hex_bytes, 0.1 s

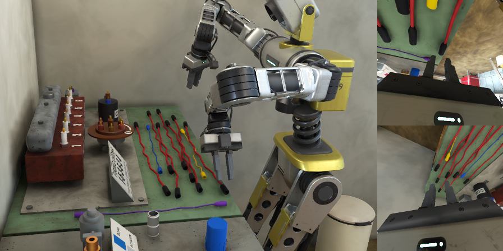R 33 411 1527, -15 94 30, -67 12 -73, 23. L 127 559 1088, 14 84 -53, 97 0 25, 24. Base. Camera 608, 2 35 94, 100 -4 0

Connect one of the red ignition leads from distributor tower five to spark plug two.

7E37E68B583E7D38C2CB1800800800800800800C90800800800
